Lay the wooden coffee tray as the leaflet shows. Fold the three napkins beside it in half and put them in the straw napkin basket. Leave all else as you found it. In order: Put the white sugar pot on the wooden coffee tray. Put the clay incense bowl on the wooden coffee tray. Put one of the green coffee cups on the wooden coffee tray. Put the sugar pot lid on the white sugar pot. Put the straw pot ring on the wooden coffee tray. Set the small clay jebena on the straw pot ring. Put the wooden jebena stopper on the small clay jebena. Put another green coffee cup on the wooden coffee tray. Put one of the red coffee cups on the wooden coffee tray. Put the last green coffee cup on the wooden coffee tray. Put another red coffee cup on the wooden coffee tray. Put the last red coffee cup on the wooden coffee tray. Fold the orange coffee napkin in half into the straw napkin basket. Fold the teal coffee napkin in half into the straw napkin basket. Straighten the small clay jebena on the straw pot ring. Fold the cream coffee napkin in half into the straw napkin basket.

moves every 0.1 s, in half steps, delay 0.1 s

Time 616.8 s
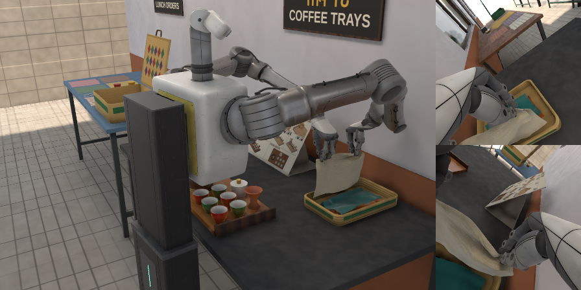C521 R629663647500600500451500587000t517542635i526555636m506555636r489546560e615572555 L593658623500600500451500587000t518455634i526443636m506445634r489454560e517578692

Rt503524491 Lt502482493
Rt503524491 L497498499t502482493
Rt503524491 Lt502482493
Rt503524491 Lt502482493
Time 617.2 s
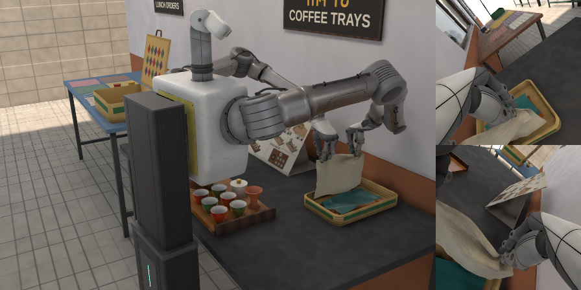C521 R629664646500600500451500587000t517542635i526555636m506555636r489546560e615572555 L593659623500600500451500587000t518455634i526443636m506445634r489454560e517578692

Rt503524491 Lt502482493
Rt503524491 Lt502482493
Rt503524491 Lt502482493
Rt503524491 Lt502482493
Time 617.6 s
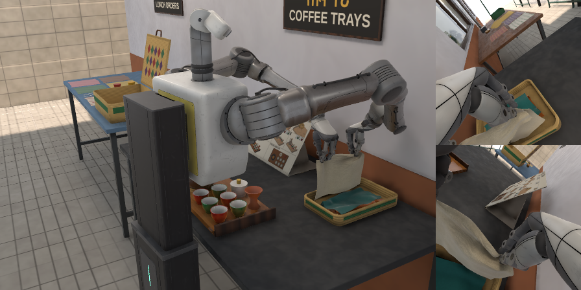C521 R629664647500600500451500587000t517542635i526555636m506555636r489546560e615572555 L593659623500600500451500587000t518455634i526443636m506445634r489454560e517578692

Rt503524491 Lt502482493
Rt503524491 Lt502482493
Rt503524491 Lt502482493
Rt503524491 Lt502482493
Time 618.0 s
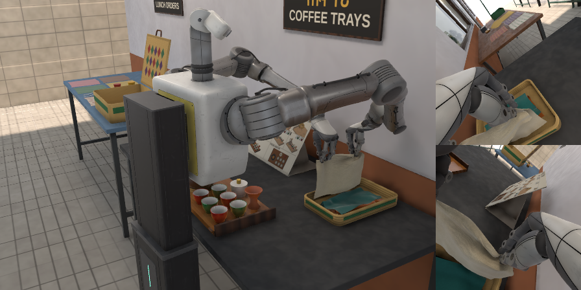C521 R629664647500600500451500587000t517542635i526555636m506555636r489546560e615572555 L593659623500600500451500587000t518455634i526443636m506445634r489454560e517578692

Rt503524491 Lt502482493
Rt503524491 Lt502482493
Rt503524491 Lt502482493
R499504496t503524491 L497504497t502482493
R500508494t503524491 L498510494t502482493
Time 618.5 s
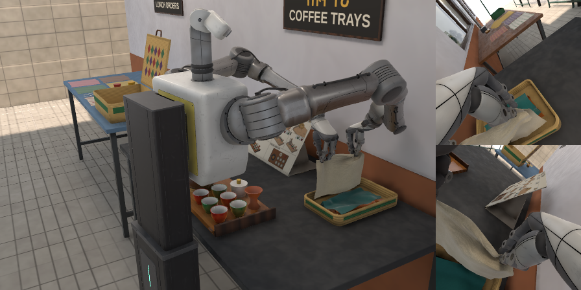C521 R629664646500600500451500587000t517542635i526555636m506555636r489546560e615572555 L593659623500600500451500587000t518455634i526443636m506445634r489454560e517578692

R503514491500498500500t503524491 L501516491t502482493
R506518487t503524491 L506518487t502482493
R507522483t503524491 L508518480t502482493
R508520480t503524491 L511518475t502482493
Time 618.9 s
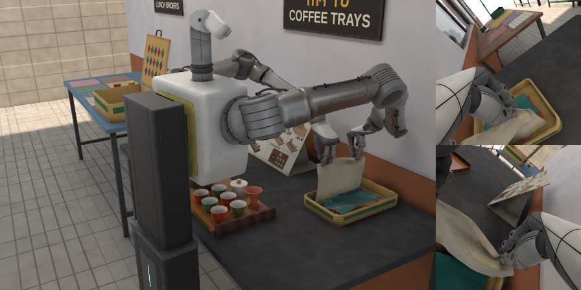C521 R630668645500600500450500587000t517542635i526555636m506555636r489546560e616575554 L594663621500600500451500587000t518455634i526443636m506445634r489454560e519581691

R509520478t503524491 L512518473501498497500t502482493
R509520478t503524491 L512520473t502482493
R508522478t503524491 L511520475t502482493
R508522480t503524491 L511520475500500500500t502482493
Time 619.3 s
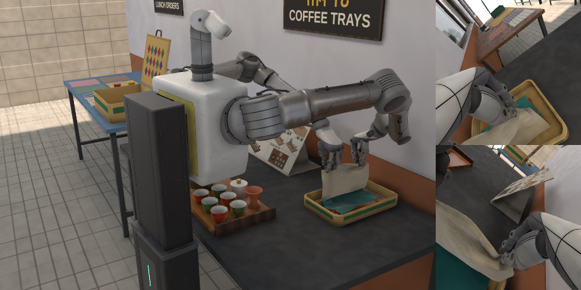C521 R632672640500600500450500587000t517542635i526555636m506555636r489546560e617578552 L597667616501600500450500587000t518455634i526443636m506445634r489454560e524583688

R508524480t503524491 L511520475t502482493
R508522480t503524491 L509522476t502482493
R508522480t503524491 L509524478t502482493
R508522480t503524491 L509524478t502482493
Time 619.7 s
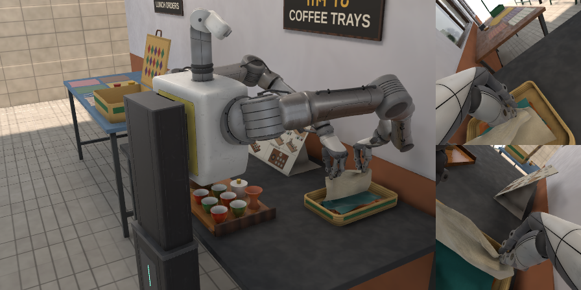C521 R635678636500600500450500587000t517542635i526555636m506555636r489546560e618582549 L600672611500600500450500587000t518455634i526443636m506445634r489454560e528586684

R508522480t503524491 L508524480t502482493
R508522480t503524491 L508524480t502482493
R509522482t503524491 L508524480t502482493
R507522483t503524491 L508524478t502482493i497511496
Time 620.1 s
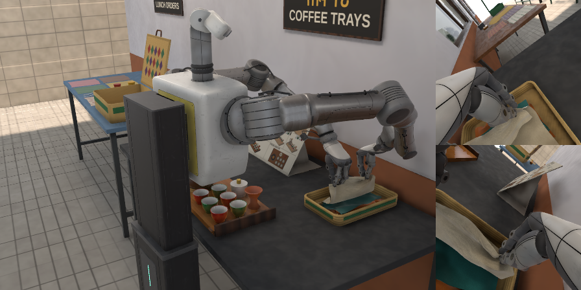C521 R637683632500600500450500587000t517542635i526555636m506555636r489546560e619586547 L602677607500600500450500587000t518455634i526443636m506445634r489454560e532590680

R507520483t503524491 L507520483t502482493
R506514487t503524491 L506516485t502482493
R503508491t503524491 L503512489t502481492
R500508494t503524491 L499508492t502481492
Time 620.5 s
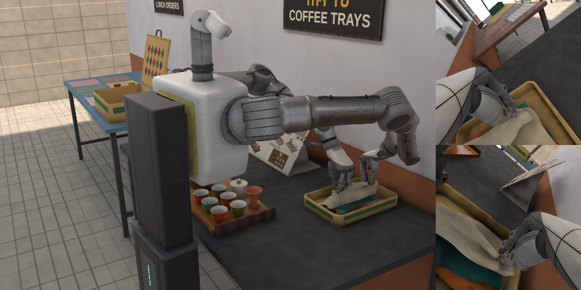C521 R639687629500600500450500587000t517542635i526555636m506555636r489546560e619589545 L604682604500600500450500587000t518455634i525444636m506446634r489454560e535594676

Rt503524491 L499502496t502481492
Rt503524491 Lt502481492
Rt503524491 Lt502481492
Rt503524491 Lt502481492
Rt503524491 Lt502482492
R497498499t503524491 Lt502482492
Rt503524491 Lt502482492
Rt503524491 Lt502481492
